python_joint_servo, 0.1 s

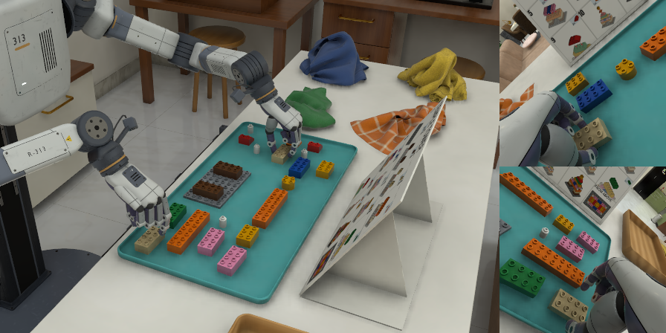R joints 68 54 -78 122 41 -79 72, 521 -191 52, 0 0 -100, 100 -4 0, 30, tips 15 15 125, 15 78 126, 6 44 74, -10 40 66, -21 39 60. L joints 49 40 -47 92 40 -72 33, 650 241 25, 1 0 -100, -100 7 0, 17, tips 16 -24 125, 15 -68 126, 7 -44 74, -10 -40 66, -22 -39 60. Torso joints 600. Camera 1073 -1005 800, -32 78 -53, 92 39 2
right.servo_j([1.193, 0.941, -1.369, 2.132, 0.719, -1.377, 1.260])
right.gripper.move(0.030)
right.move_thumb(0.015, 0.015, 0.125)
right.move_index(0.015, 0.078, 0.126)
right.move_middle(0.006, 0.044, 0.074)
right.move_ring(-0.010, 0.040, 0.066)
right.move_little(-0.021, 0.039, 0.060)
left.servo_j([0.862, 0.707, -0.815, 1.603, 0.699, -1.248, 0.577])
left.gripper.move(0.017)
left.move_thumb(0.016, -0.024, 0.125)
left.move_index(0.015, -0.068, 0.126)
left.move_middle(0.007, -0.044, 0.074)
left.move_ring(-0.010, -0.040, 0.066)
left.move_little(-0.022, -0.039, 0.060)
torso.move(0.600)

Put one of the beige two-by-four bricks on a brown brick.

right.gripper.move(0.031)
right.move_thumb(0.015, 0.016, 0.125)
right.move_middle(0.006, 0.043, 0.074)
right.move_ring(-0.011, 0.040, 0.066)
right.move_little(-0.021, 0.038, 0.060)
left.servo_j([0.864, 0.707, -0.814, 1.604, 0.701, -1.251, 0.577])
left.gripper.move(0.001)
left.move_thumb(0.016, -0.036, 0.122)
left.move_index(0.016, -0.056, 0.122)
left.move_middle(0.007, -0.044, 0.072)
left.move_ring(-0.010, -0.041, 0.064)
left.move_little(-0.021, -0.040, 0.058)
